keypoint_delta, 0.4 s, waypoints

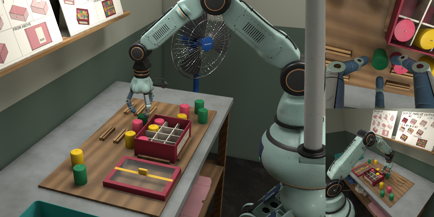R -80 686 1398, 1 100 0, -58 0 -82, 52, tips 0 -34 146, 30 17 146, -30 17 146. Base. Camera 776, 0 44 90, 100 0 0

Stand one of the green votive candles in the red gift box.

R500517501502500504496500496t500500500i501500500m499500500 B500500500
